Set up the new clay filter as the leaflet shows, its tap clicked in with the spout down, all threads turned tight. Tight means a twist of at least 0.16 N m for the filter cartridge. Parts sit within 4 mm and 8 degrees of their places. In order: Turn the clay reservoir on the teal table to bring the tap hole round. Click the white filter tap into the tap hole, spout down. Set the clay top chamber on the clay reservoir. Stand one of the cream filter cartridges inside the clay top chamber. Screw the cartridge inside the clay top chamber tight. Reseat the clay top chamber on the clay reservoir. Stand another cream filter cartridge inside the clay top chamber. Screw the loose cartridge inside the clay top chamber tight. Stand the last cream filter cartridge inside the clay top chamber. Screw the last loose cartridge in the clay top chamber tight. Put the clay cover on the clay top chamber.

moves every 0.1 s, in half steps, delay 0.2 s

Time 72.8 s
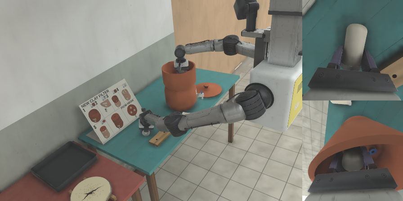C530 R529700665500600499401500517047e608647644 L456762603483588544598517503050e507694519

R511496511500628498500e502490502
R511496509500628498500e504490502
R511496509500628496500e502494500
R509496509498630496500e500494498
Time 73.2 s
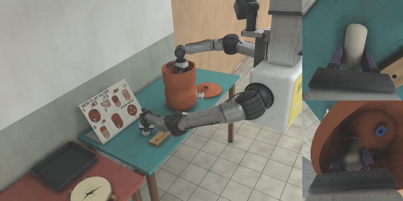C530 R529700665499600499461500592047e608645644 L457762603483588544598517503050e508694519

R509496509498628498500e500492500
R509496507498628498500e500490500
R509496507498628498500e500492500
R510494505498628498500e504490500
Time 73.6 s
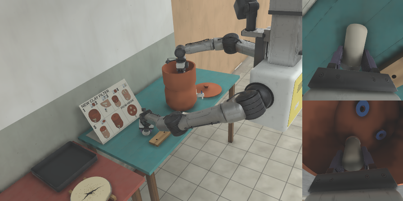C530 R529701666499600500537500593047e608644644 L457762603483588544598517503050e508694519

R508494505498628498500e502490498
R508494505498628498500e500484496
R508494505500628498500
R506494505500628498500
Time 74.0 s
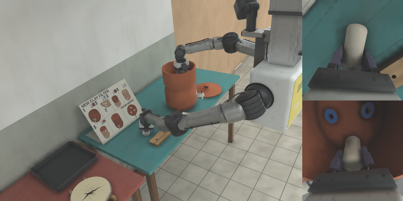C530 R530701666500600499596500529047e607642643 L457762603483588544598517503050e508694519

R506494505500626498500
R504494504500628498500e496488496
R504494504500628498500
R503494506500618498500e495486493
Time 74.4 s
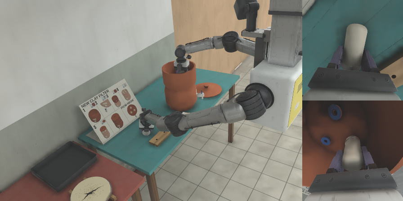C530 R530701666500600499576500434047e607640642 L457762603483588544598517503050e508694519

R503494506498578498500
L500500502
hold
hold
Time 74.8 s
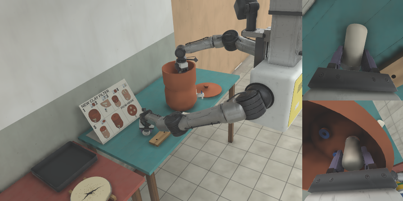C530 R530701666500600500529500404047e607638642 L457762603483588544598517503050e508694519

hold
hold
L500500504
hold
hold
R501496506500500500510
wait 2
R501494506 L500500504
R500488502
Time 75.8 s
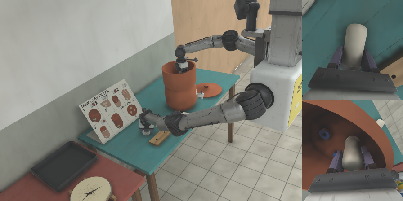C530 R530701666500600500529500404047e607638642 L457762603483588544598517503050e508694519

R498486496500490500500
R499490494500448500500
R500498496500404500500e500502502
R500500498500382500500
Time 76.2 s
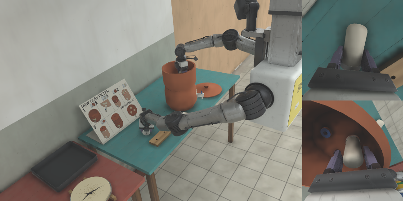C530 R530698666500600500535500406057e607637642 L457762604483588544598517503050e508694520

R498500500500376500500
R500500500500374500500e500510504
R500500500500374500500
R500500500500376500500
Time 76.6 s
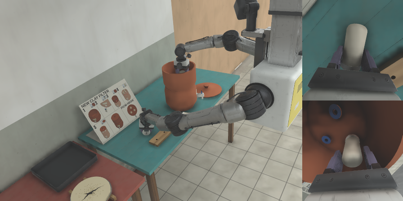C530 R530698666500600500596500474057e607640643 L457762604483588544598517503050e508694520

R500502500500376500500e504514504
R500500500500374500500
R500500500500374500500e504504500
R500500500500376500500
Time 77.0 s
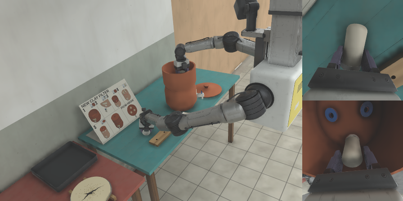C530 R530698665500600500587500549057e608641643 L457762604483588544598517503050e508694520

R500500500500376500500
R500500500500376500500e502508502
R500500500500374502500
R500498500500374502500e500504504
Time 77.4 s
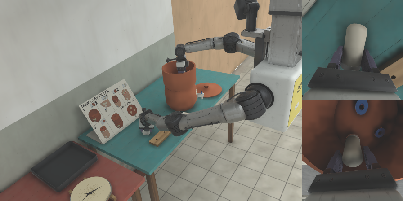C530 R530698666500600500506500600057e608644644 L457762604483588544598517503050e508694520

R500500500500374500500
R500500500500374500500
R498502498500374500500e500508500
R500500500500376500500
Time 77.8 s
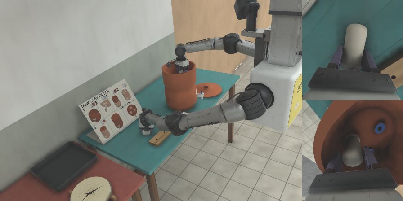C530 R530698665500600499433501575057e609644644 L457762604483588544598517503050e508694520

R500500500500374502500e500502502
R500500500500374502500
R500500500500374502500
R500500500500374500500e498506500
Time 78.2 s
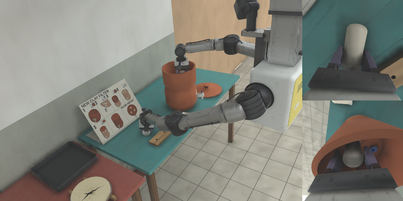C530 R530698666500600499400500495057e609646645 L457762604483588544598517503050e508694520

R500502500500384500488
R500500500500426500500
R500500500500480500500
R500498500500548500500e502490498
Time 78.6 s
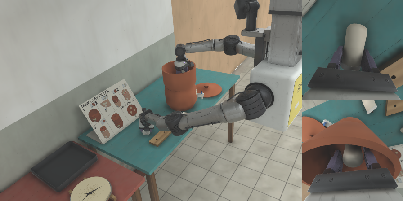C530 R530698665500600499437499423057e609647645 L457762604483588544598517503050e508693520

R500500500500596500500
R500500500500622500500
R502500500500626498500e500496500
R502500502500626498500
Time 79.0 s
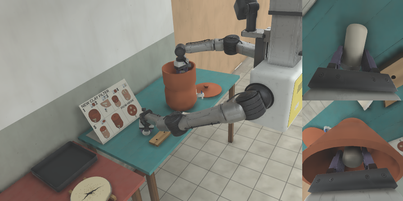C530 R530698665500600499407499463047e609647645 L457762604483588544598517503050e508694520

R502500502500624498500e498492498
R502500502500626498500
R502500500500626498500e498492498
R504500500500626498500
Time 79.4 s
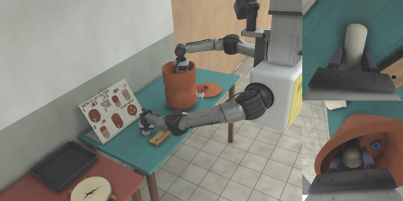C530 R530698665500600499408500539047e609646645 L457762604483588544598517503050e508694520

R504500500500626498500e498488498
R504500500498626498500
R504500500498626498500
R504500500498626498500e496492498
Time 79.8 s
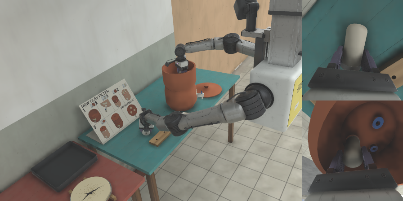C530 R530698665499600500484500599047e608644644 L457762604483588544598517503050e508694520

R504500498498626498500
R504500498498626498500e498486496
R504500498498626498500
R504500498498626498500
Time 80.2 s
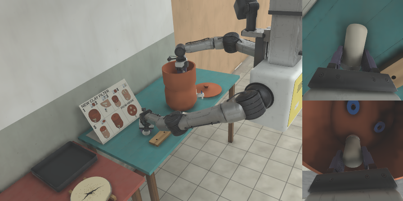C530 R530699666499600500558500581047e608643644 L457762604483588544598517503050e508694520

R504500498498624498500e498490496
R502500498498626498500
R502500498500626498500
R502500498500626498500e498490496
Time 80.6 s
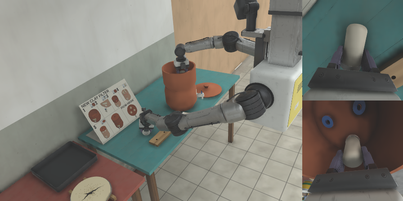C530 R530699666500600500600500506047e608641643 L457762604483588544598517503050e508694520

R502500498500624498500
R502500498498626500500e496484496
R502500498498618500500
R500500498500576498500
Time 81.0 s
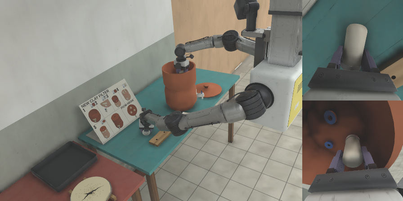C530 R530699666500600500567500426047e607639642 L457762604483588544598517503050e508694520

R500500498500530498500
hold
hold
R500500498498498500509
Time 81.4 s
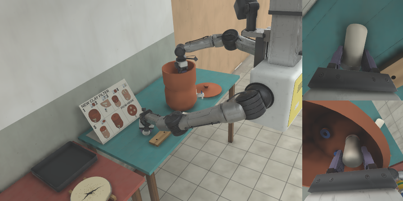C530 R530699666500600500528500404047e607637642 L457762604483588544598517503050e508694520

R500500498498488500500
R500500498500448500500
R500500498500404500500e502506502
R502500500500380500500
R500498502500376500500
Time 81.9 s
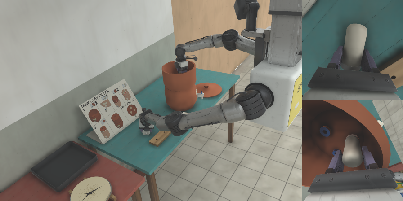C530 R530699665500600500550500413056e607638642 L457762604483588544598517503050e508694520

R500500500500376500500e502510504
R500500500500374500500
R500500500500374500500e502506502
R500500500498374500500
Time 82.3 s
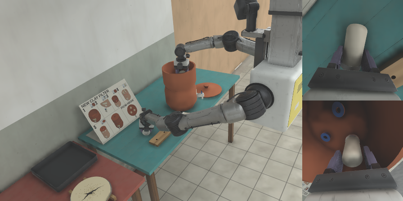C530 R530699665500600500599500484056e608640643 L457762604483588544598517503050e508694520

R498498498500374500500
R500500500500374502500e504506504
R500500500500374502500
R500500500500374500500
